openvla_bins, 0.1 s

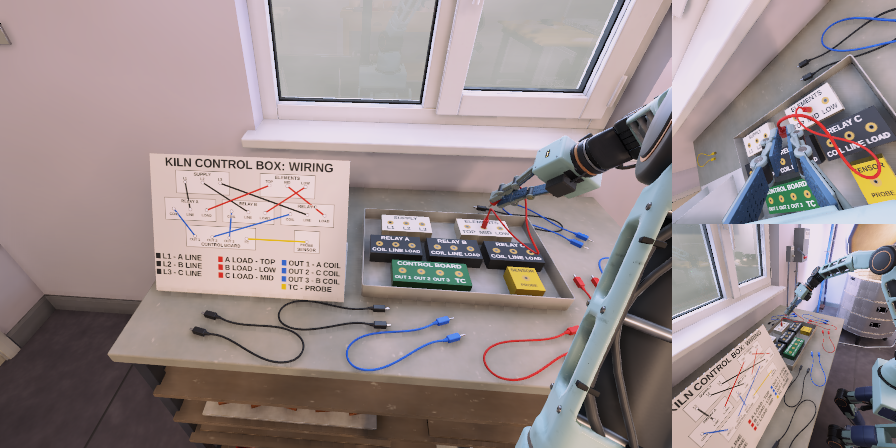R 374 -59 741, -33 28 90, 84 53 14, 11. Base. Camera 588, 0 -77 -63

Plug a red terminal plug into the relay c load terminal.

140 137 125 135 125 104 0 128 128 128
